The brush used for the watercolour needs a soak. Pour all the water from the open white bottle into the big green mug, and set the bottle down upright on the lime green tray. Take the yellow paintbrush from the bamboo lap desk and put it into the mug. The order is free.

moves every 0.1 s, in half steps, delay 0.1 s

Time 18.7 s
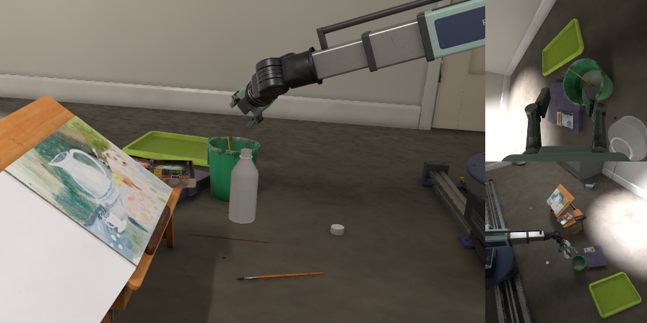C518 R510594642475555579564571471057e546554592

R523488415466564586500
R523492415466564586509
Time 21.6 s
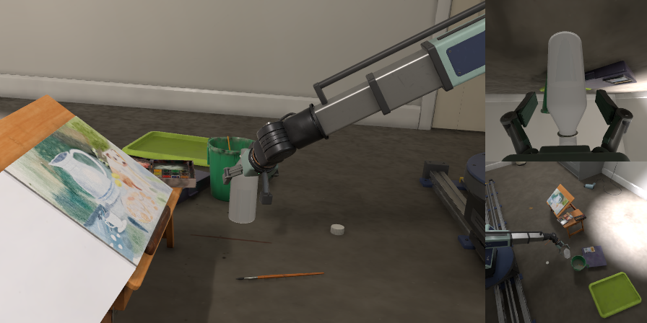C518 R513632619475564572405500468096e548583575

R492516521
R497508509
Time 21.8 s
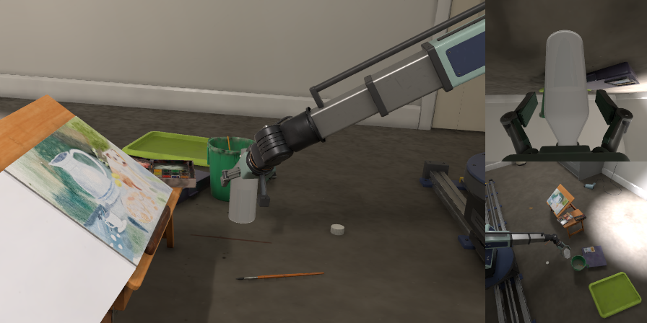C518 R512634621475564573405500468096e547584577

hold
R500502500500500500460
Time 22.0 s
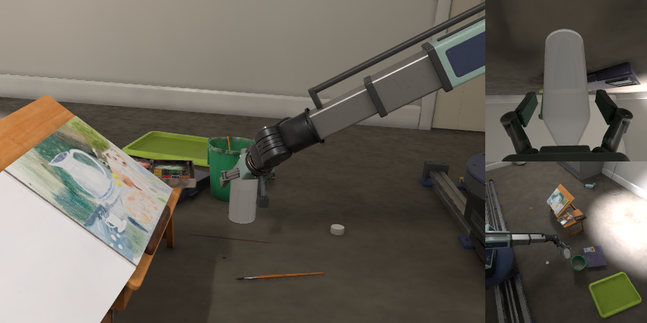C518 R512634621475564573405500468096e547584577

hold
R500500500
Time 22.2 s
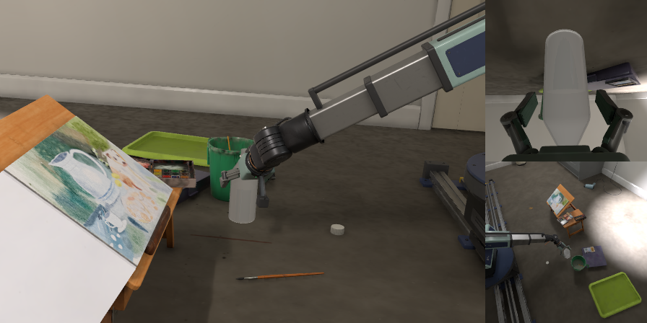C518 R512635621475564573405500468090e547585577

hold
hold
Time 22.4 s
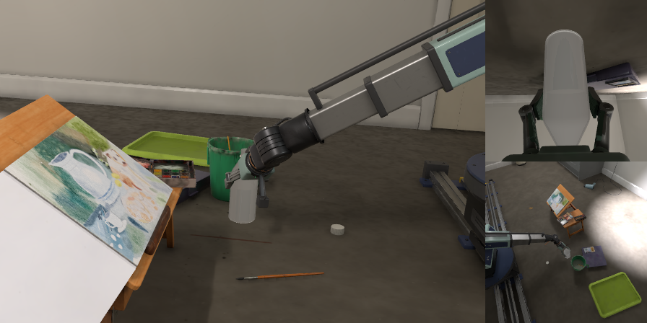C518 R512634621475564573405500468067e547584577

hold
hold
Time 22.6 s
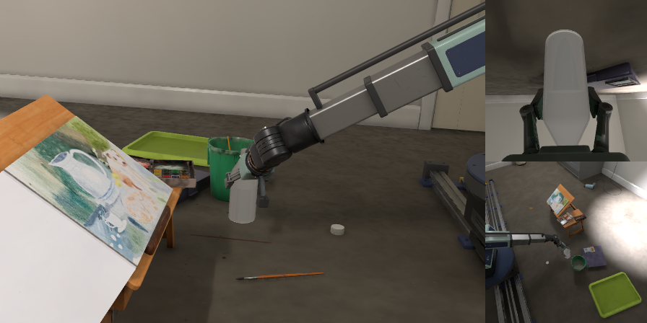C518 R512634621475564573405500468067e547585577

hold
R500488500
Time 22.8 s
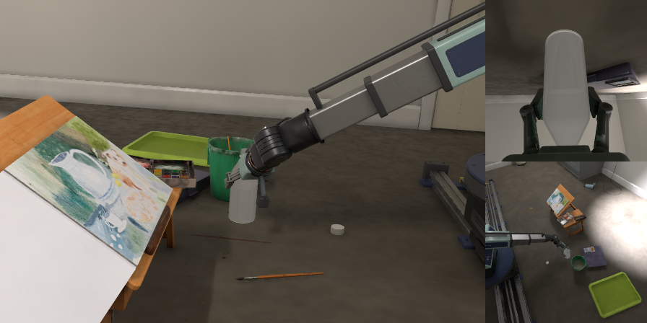C518 R512634621475564573405500468067e547585577

R499472502
R497450501492500504500
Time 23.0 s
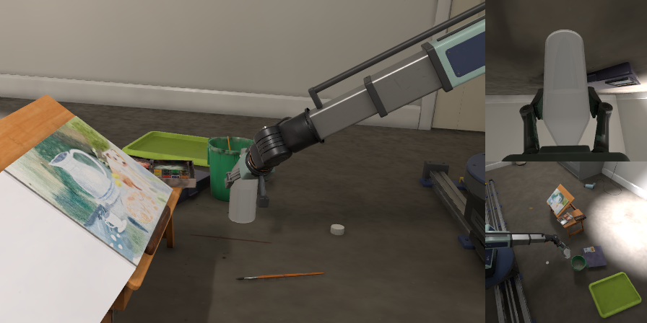C518 R512634621475564573405500468067e547584577

R493438502485500507500
R489434502474500512500
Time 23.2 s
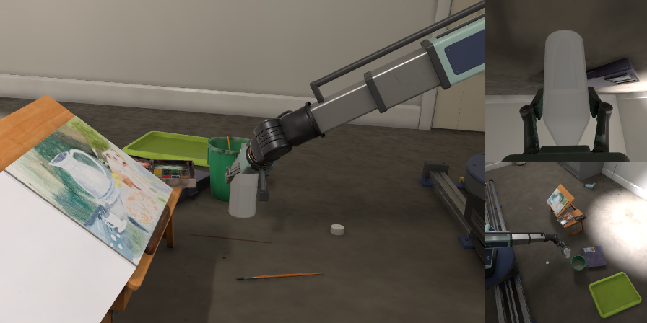C518 R511628621474567570405497468067e547578578

R485442505467500515500
R481450506463498520500
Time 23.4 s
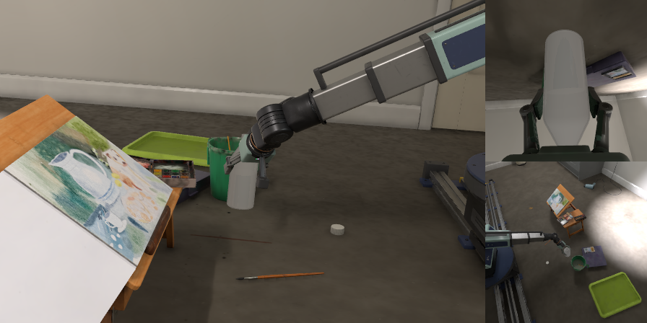C518 R510623622472572564406491469067e548571581

R476458508461498520500
R473464509461500520500
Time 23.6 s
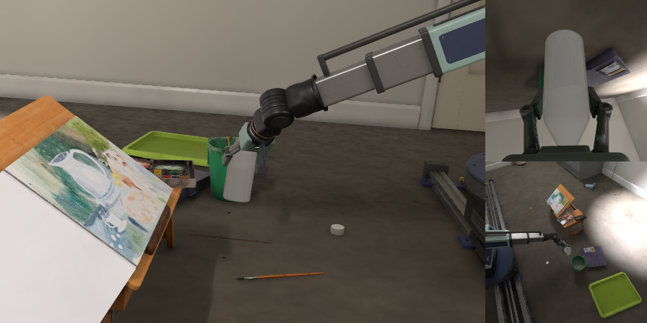C518 R509620622467577555407482470067e549565586

R470470512461500520500
R468478512460500521500
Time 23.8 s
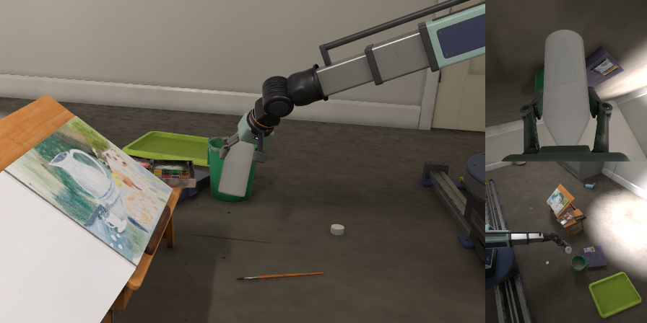C518 R507618623464580548407475472067e549563589

R465484515460500521500
R462490516458500521500
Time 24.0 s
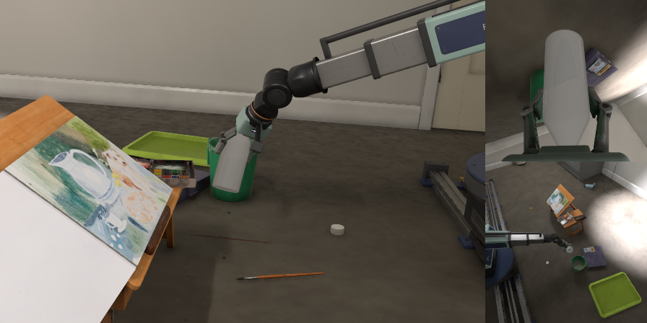C518 R503616624458583536410464476067e549559597

R462494516459500519500
R460496517459500519500
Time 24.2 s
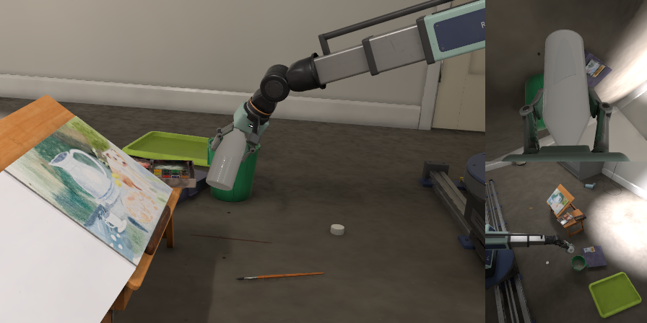C518 R501616625454584529411459480067e549558600

R459498519461500520500
R457498523461500520500
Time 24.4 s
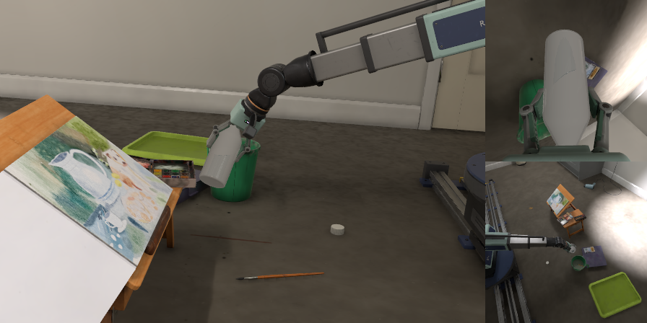C518 R497615627450584519414452485067e548558606

R460498528463500520500
R467498531468500516500
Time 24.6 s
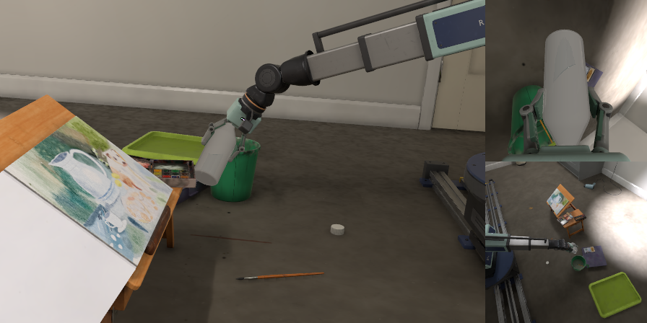C518 R494615629445583509417446491067e547559612

R479498528476500513500
R490498520485500507500
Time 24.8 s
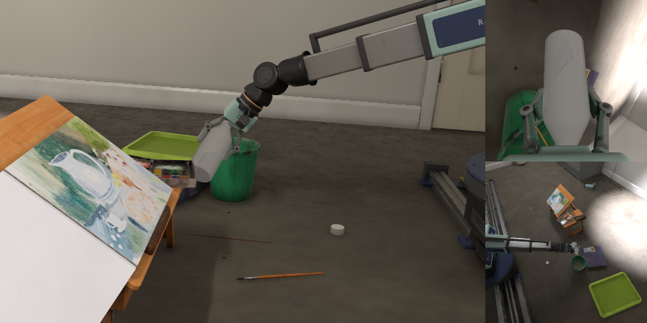C518 R491615632440580501420440497067e546560621

R497498509
hold
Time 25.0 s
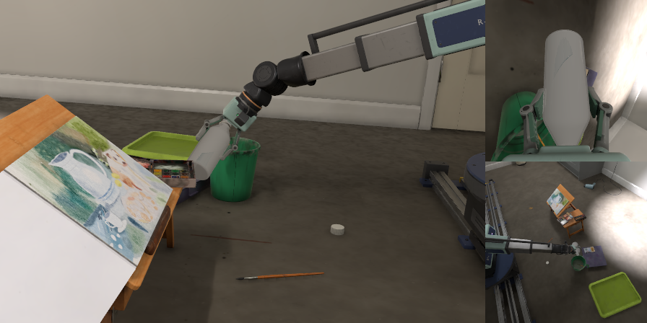C518 R490615633439579498421439498067e546561623

hold
hold
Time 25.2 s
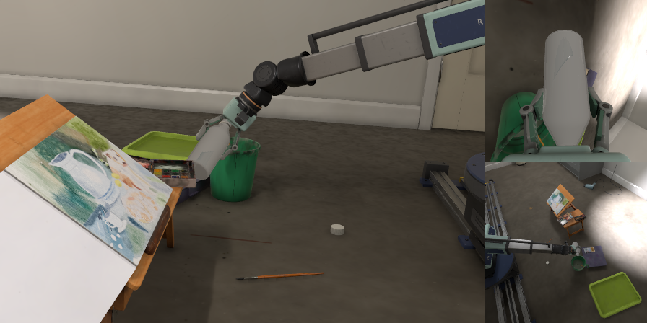C518 R490615633439579498421439498067e546561623

R500496500494500504500
R500496500489500507500
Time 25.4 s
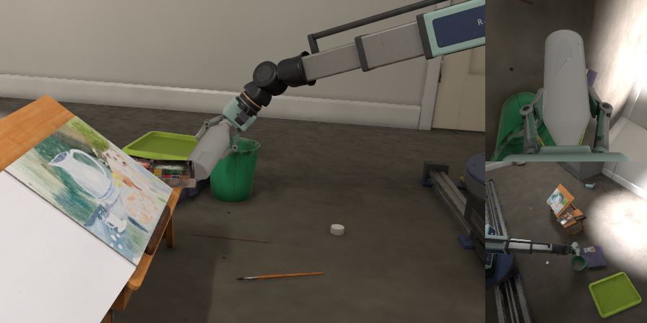C518 R490615633439579498421439499067e546561624

R501494503482500508500
R501494503477500511500
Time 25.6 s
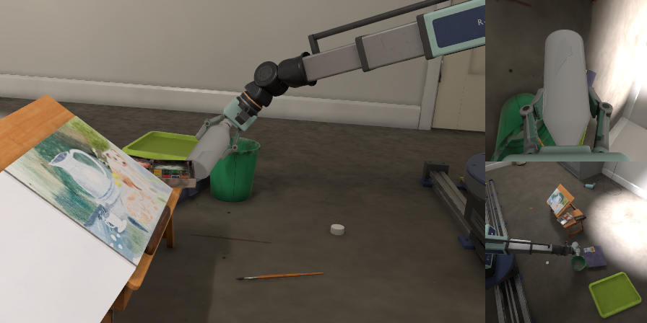C518 R490615633437578494422437502067e547562625

R503492503472500513500
R502492505469500514500
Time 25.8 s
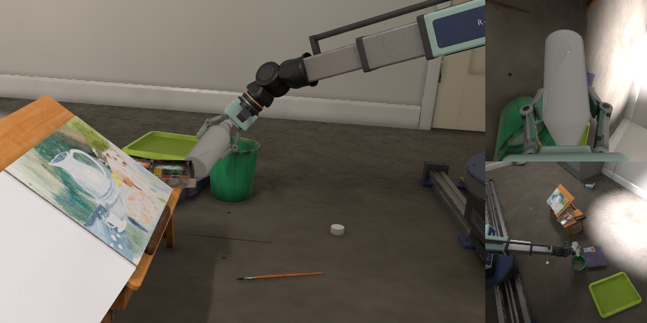C518 R490615633435576490424435505067e547562627

R501488503468500516500
R501488503471500515500
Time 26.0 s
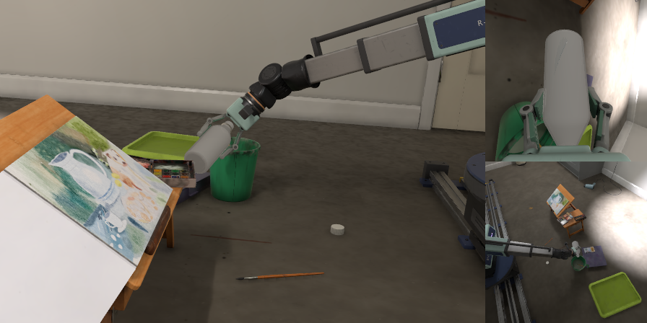C518 R491614634432572484427433511067e549563630

R500488500474500514500
R500490500477500511500
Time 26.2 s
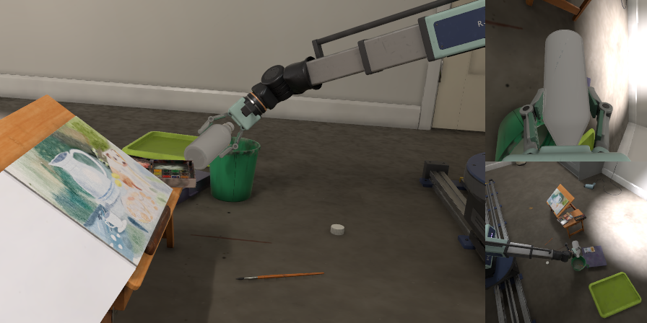C518 R491613634429566477430431518067e551566635

R500492500482500508500
R500492500485500507500
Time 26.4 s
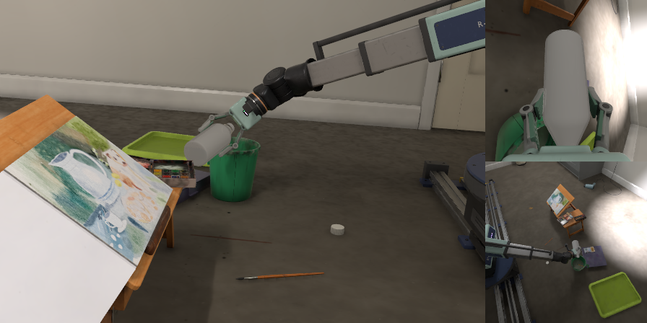C518 R491613634427563474432430521067e551566636

R500494500486500508500
R502494501486500508500
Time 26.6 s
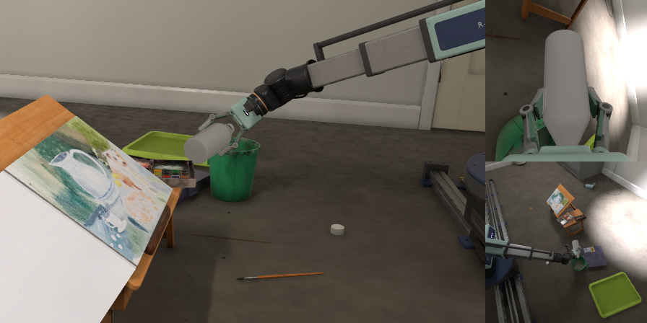C518 R490612634426560470433430525067e552568638

R501494503487500506500
R501492503487500506500
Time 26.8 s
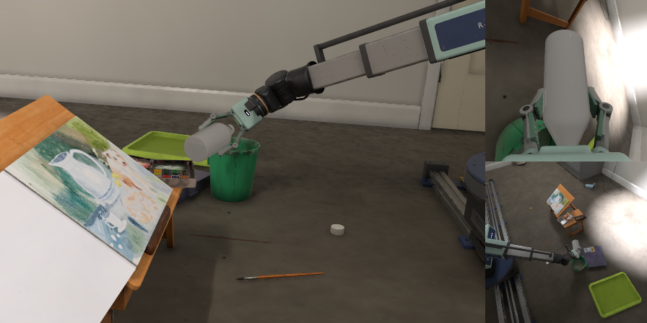C518 R491612634425558469435429527067e552568638

R501492503487500506500
R502490501487500506500
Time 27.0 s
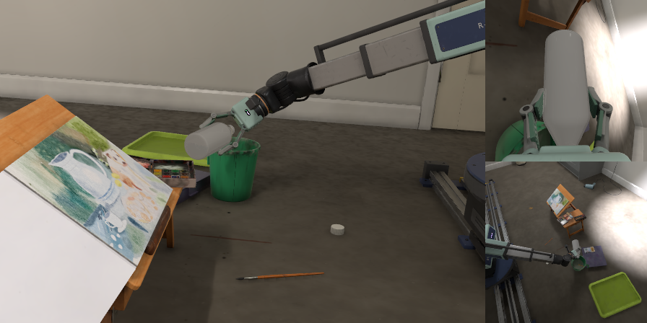C518 R491611634423555466436429530067e553570640

R500490500487500506500
R500488500487500506500
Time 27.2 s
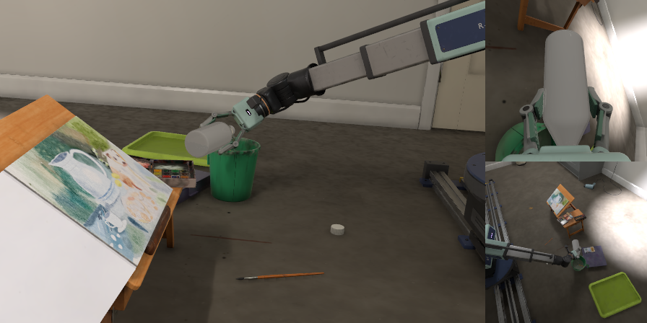C518 R491610634423552464437429533067e554570641

R501490503487500506500
R501490503487500506500
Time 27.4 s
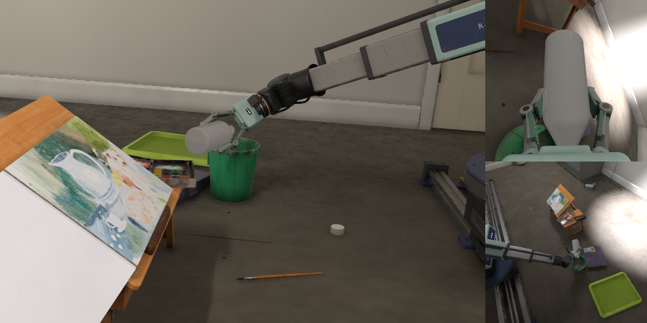C518 R491609634422550462438430535067e554571642

R501490503487500506500
R501490503487500506500
